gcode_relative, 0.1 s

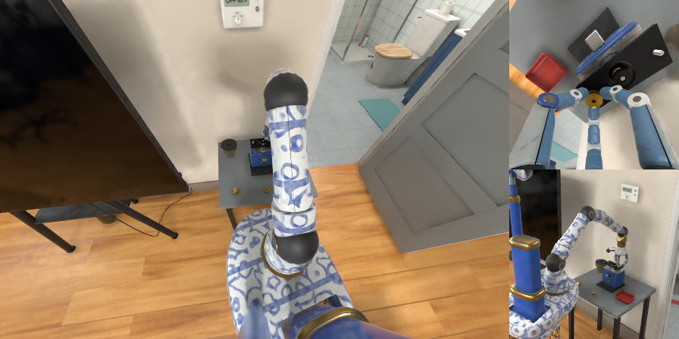R 553 -173 843, 0 0 -100, 99 13 0, 21, tips 0 -18 146, 17 9 146, -16 9 145. Base. Camera 7 127 1476, 53 -19 -83, -34 -94 0

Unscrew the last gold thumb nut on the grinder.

G91 G1 X0.0 Y0.0 Z1.0 A-0.3 B0.1 C11.9 S6.0
